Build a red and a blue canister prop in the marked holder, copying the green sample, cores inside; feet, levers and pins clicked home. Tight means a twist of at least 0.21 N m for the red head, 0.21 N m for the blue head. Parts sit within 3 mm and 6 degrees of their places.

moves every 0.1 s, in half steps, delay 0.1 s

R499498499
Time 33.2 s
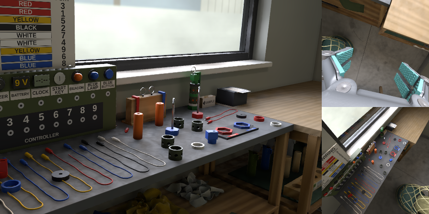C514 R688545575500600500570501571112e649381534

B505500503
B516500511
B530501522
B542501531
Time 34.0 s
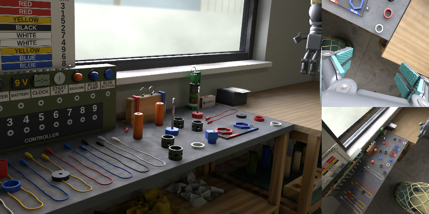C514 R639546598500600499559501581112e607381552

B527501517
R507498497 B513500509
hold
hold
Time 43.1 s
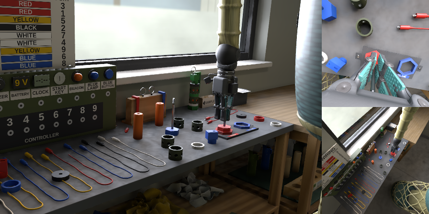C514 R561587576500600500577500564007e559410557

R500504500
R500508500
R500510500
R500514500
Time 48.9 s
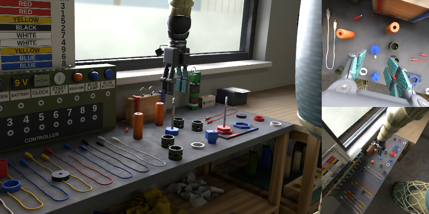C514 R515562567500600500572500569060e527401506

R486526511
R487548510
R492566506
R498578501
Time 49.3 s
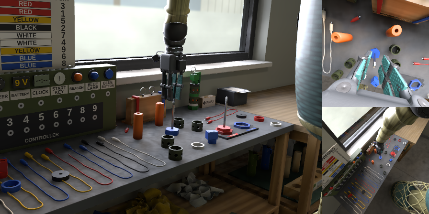C514 R513572569501600499572500569030e524409512

R500578500
R502570499e489552531
R500554500e492542522
R500536500e496528518
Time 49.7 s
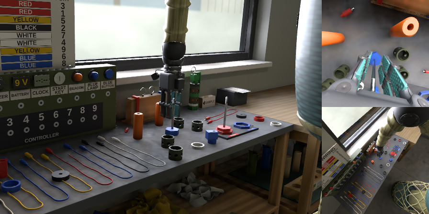C514 R513587569500600499572500569030e522420519

R500522500e500516513
R500510500e501508507
R500504497e501502504
Re501498502
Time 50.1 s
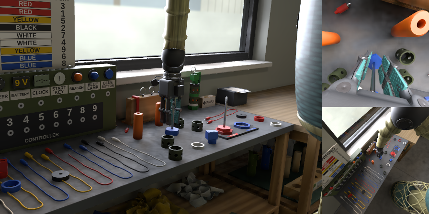C514 R513590569500600499572500569030e522423521

hold
R500500500500500500470
hold
hold
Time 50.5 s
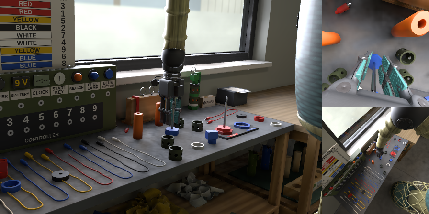C514 R513591569500600499572500569013e522423521

hold
hold
hold
R500494500
R503474500
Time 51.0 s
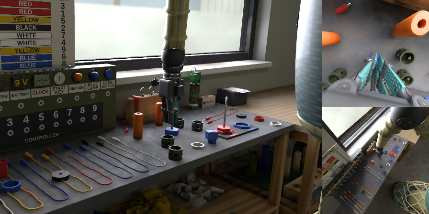C514 R513590569500600499572500569007e522423521

R511454504
R533442510
R555436518
R572436527500502500500
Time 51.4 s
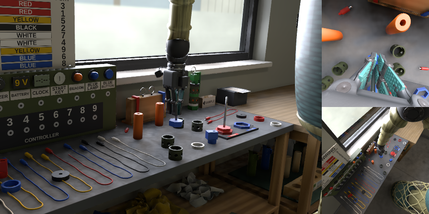C514 R519579571500600500572500569007e528412521

R583438532
R586438532e550444519
R585436530499502498500e548446513
R583438529e548448513
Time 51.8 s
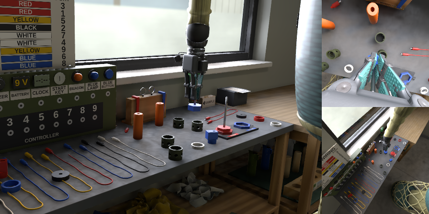C514 R537565579499600500573501568007e540398527

R583440529
R574450526
R564462524502502499500
R560488522
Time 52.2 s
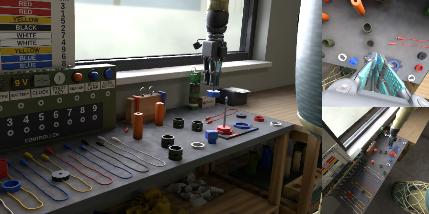C514 R554554585500600500574500567007e551389531

R557516521
R561548523499502498500
R567570527e547546585
R569580527e557554595
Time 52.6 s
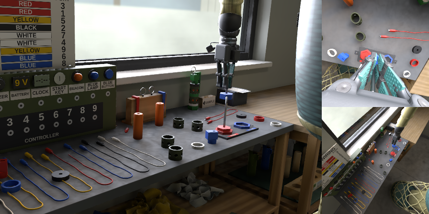C514 R567563590500600499575500566007e561394546

R567576524e566554593
R560568519e566550581
R552560515502502499500
R537540512
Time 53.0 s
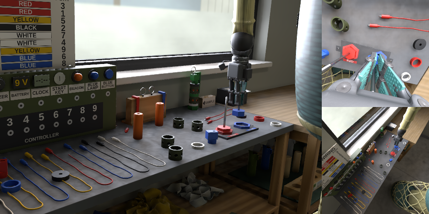C514 R580579595500600500575500566007e573405564

R525526506
R510510503
R503500500
hold
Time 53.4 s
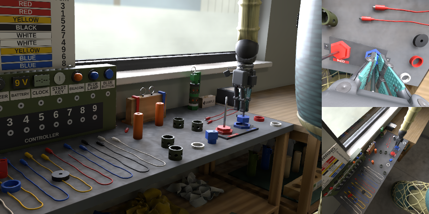C514 R583583597501600500575500566007e577408568

hold
hold
hold
hold
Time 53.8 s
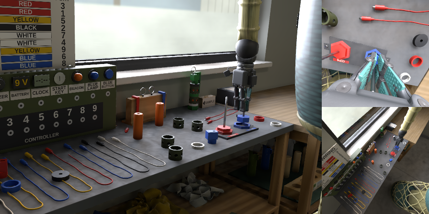C514 R584583597501600500575499566007e577408567

hold
hold
R499498498
R498498497
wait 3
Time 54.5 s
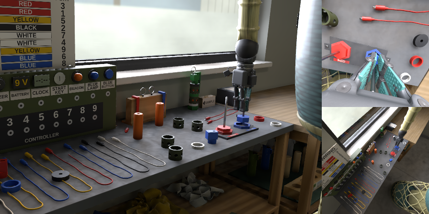C514 R583582596501600500575499566007e577408567

R499506498
R496516498
R496518498
R499512498
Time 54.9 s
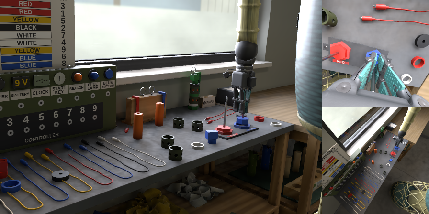C514 R583585596501600500575499566007e577410569

R500508500501498502500
R500506500
R502504499
hold
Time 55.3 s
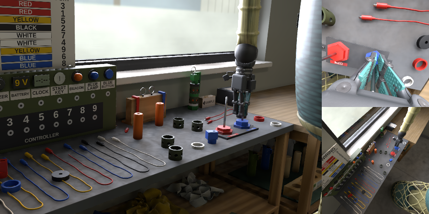C514 R583587596500600500575500567007e579412571

hold
hold
R499498498
R499502498
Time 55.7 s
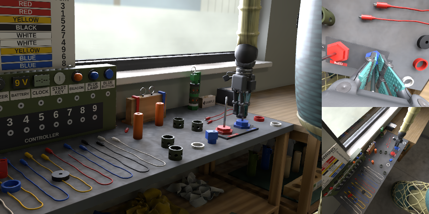C514 R583587596500600500575500566007e579412571

R499506498
R499508498
R499508498
R499512498
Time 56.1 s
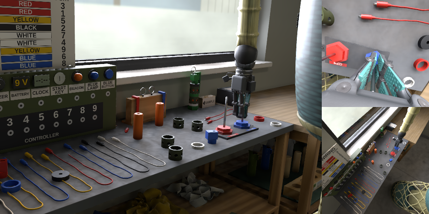C514 R583588596500600500575500566007e579413571

R499516498
R500520500
R499522498
R499526498
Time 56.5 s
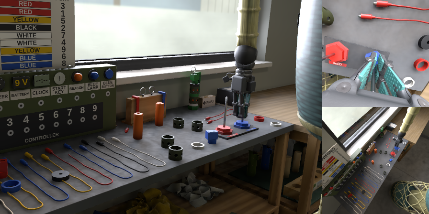C514 R583589596501600500575499567007e578414571

R499528498
hold
hold
hold
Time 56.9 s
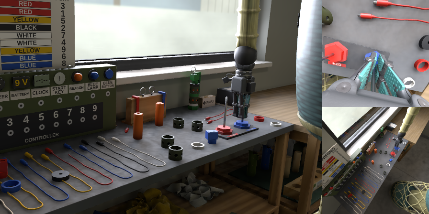C514 R583589596501600500575499567007e578414571

R499514498
R499504498
R499498498
R499494498
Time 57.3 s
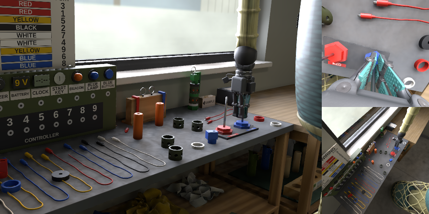C514 R583589596501600500575499567007e578414571

R499492498
hold
hold
R500498497500500500500
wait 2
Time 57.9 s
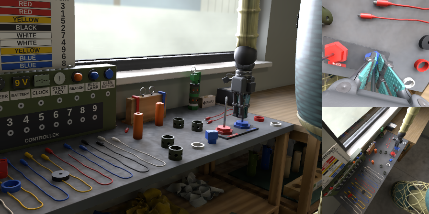C514 R583589596501600500575499567007e578414571

hold
R499498498
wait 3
R500498500500500500540
R500498500500500500540
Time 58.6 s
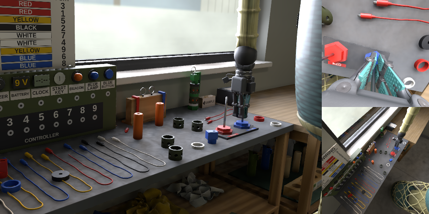C514 R583589596501600500575499567007e578414571

R499500498500500500540
R500500497500500500540
R502500499500500500528
hold
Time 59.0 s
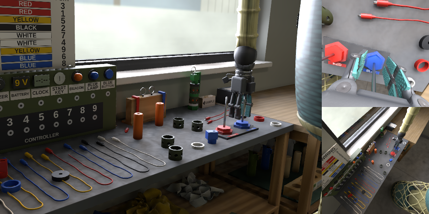C514 R583589596501600500575499567070e578414571

hold
hold
R499494498
R494474499
R489450499501502502500
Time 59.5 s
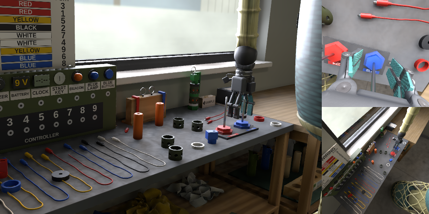C514 R583588596501600500575500567075e578412570

R479426496
R472410497500500500500
R468410497
R466424499e450450430
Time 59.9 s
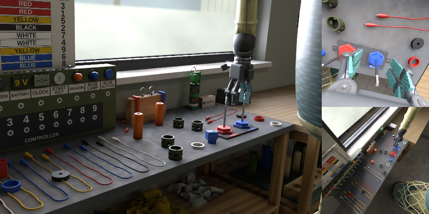C514 R578572596500600500575500566075e572398557

R459450499e449472441
R450478498500498500500e446496456
R428500498e436514464
R406510497
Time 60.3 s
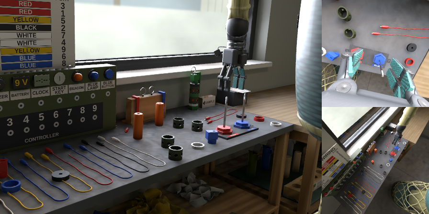C514 R568563596500600500575500567075e560395546

R398516496500498500500
R398516496
R399514495500498500500
R398514496
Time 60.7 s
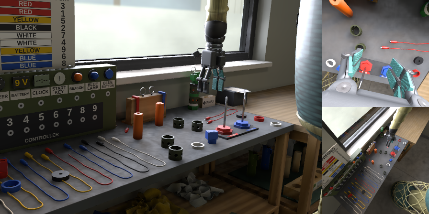C514 R546566594500600500574500567075e544403537

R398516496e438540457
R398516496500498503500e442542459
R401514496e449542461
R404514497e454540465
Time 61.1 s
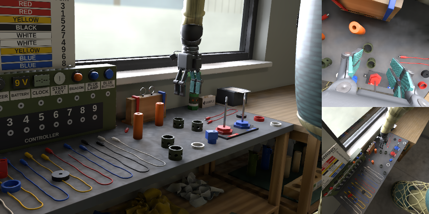C514 R524570593500600500573500568075e530412527

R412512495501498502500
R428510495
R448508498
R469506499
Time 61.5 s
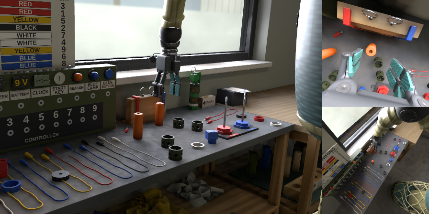C514 R506572592500600500573500569075e523420521

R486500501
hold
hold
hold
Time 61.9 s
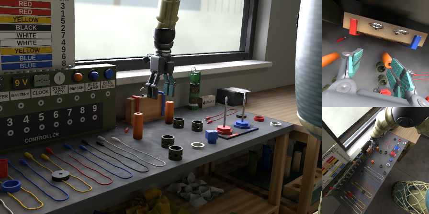C514 R503573592500600500573500569075e523420521

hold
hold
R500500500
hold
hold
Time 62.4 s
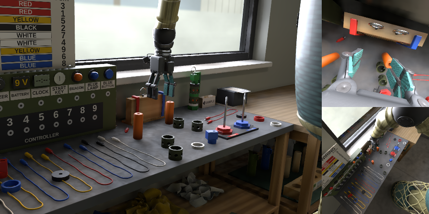C514 R503573592500600500573500569075e523420521

R513500510
R528500519
R537500524
R541500526
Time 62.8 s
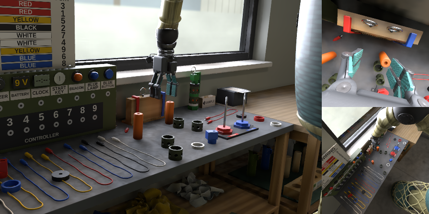C514 R509573597500600500573500569075e525419525

R532500521
R521498514e506502511
R509498505e498504501
Re499502498
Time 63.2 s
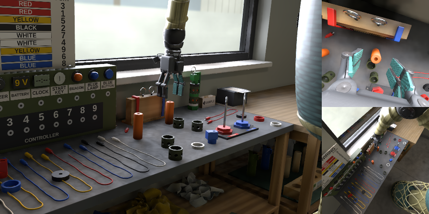C514 R513573599500600500572500569075e528419528

hold
hold
R501516502500500500473
R501534502
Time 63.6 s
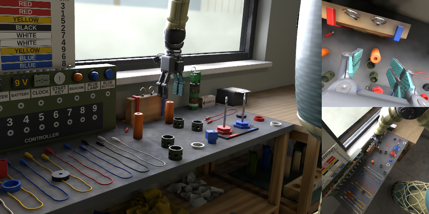C514 R513574600500600500573500569073e527420529

R502544499
R502546499
R500536500
R499524498
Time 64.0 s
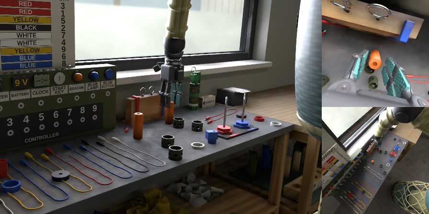C514 R514584600500600500573500569048e527427533

R499510498
hold
hold
R502484499500500500527
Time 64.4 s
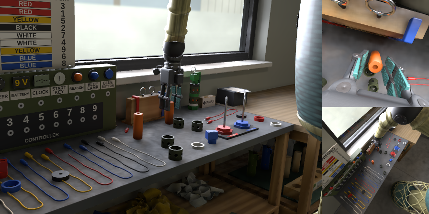C514 R513585600500600500573500569048e527428533

R500468500
R500454500
R500450497e496472475
R499458498e496478478
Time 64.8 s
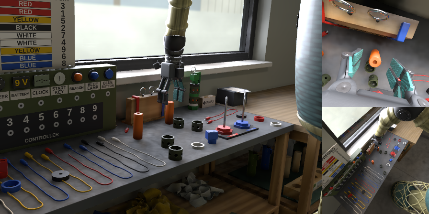C514 R514576600500600500573500569075e527422530

R499474498e500484487
R502488499e501492494
Re499498498
hold
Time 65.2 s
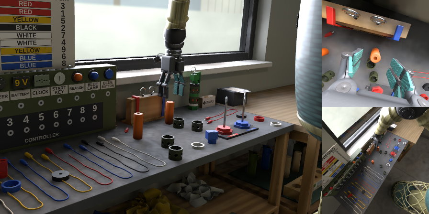C514 R514573600500600500573500569075e527419528

hold
hold
hold
R498516501500500500473
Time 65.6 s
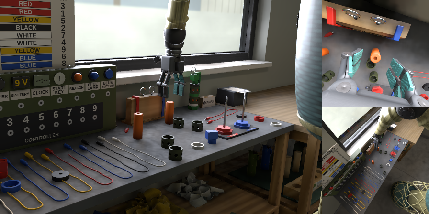C514 R514573600500600500573500569075e527419528

R498534501
R500546500
R500548500
R499536498
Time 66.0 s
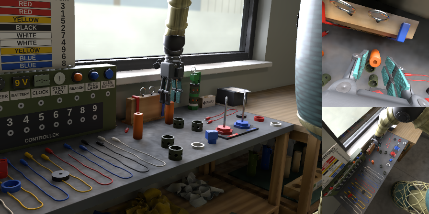C514 R513582600500600500573500569048e527426532

R500524497
R500510497
hold
R500500500
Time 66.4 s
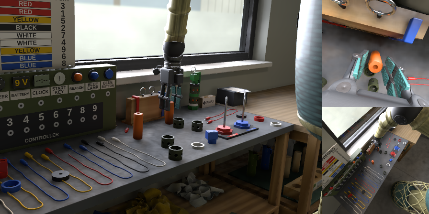C514 R513585600500600500573500569048e527428533

hold
R500500500502500499460
R500498500502500499460
R500498497500500500460
R502500499500500500490
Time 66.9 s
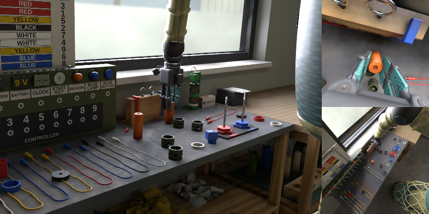C514 R513585600500600500573500569030e526428533

R500496500500500500490
R500480500500500500490
R502460499
R508446494
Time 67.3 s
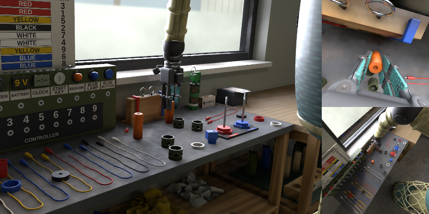C514 R513582600500600500573500569030e527425531

R520442487e508452478
R542442475e518440481
R560446466e530432487
R572448459e538428490
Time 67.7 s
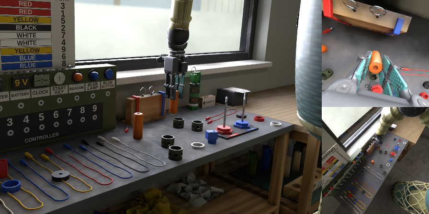C514 R520570596500600501572500569030e532411528

R576448458e541430491
R576448458e544430491
R575450456e545434490
R578448457e549434487
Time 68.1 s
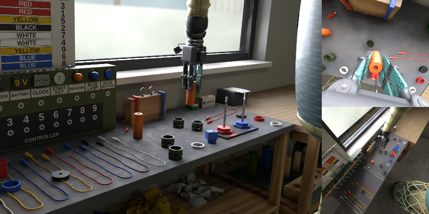C514 R536559587499600501572500569030e542395526

R578448457
R573452461
R567458463
R558474467
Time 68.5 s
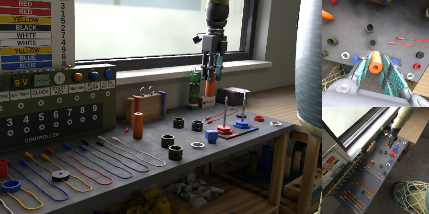C514 R553548579499600501573500569030e555381525

R551488471e528476501
R540496479499500498500e519488505
R527500486
R514502492
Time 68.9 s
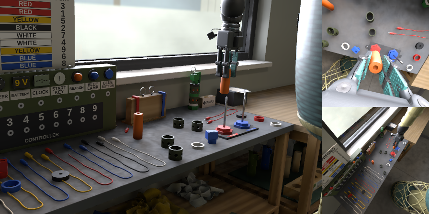C514 R563545573500600500572500569030e561377526

hold
hold
hold
R502498499
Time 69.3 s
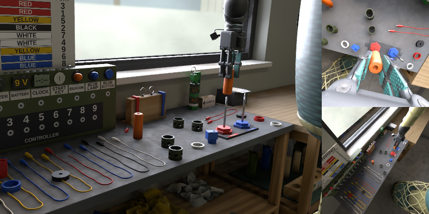C514 R564546573500600500572500569030e561377526

hold
hold
hold
hold
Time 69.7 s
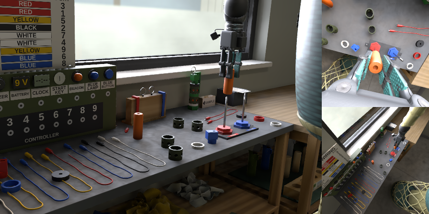C514 R564546573500600500572500569030e561377526

hold
R500508500
R500514500
R500516500
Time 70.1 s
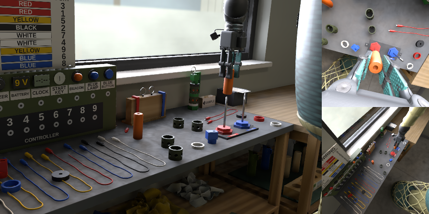C514 R564547573500600500572500569030e561378528

R498512501
R499508498
R500506497
R500504497
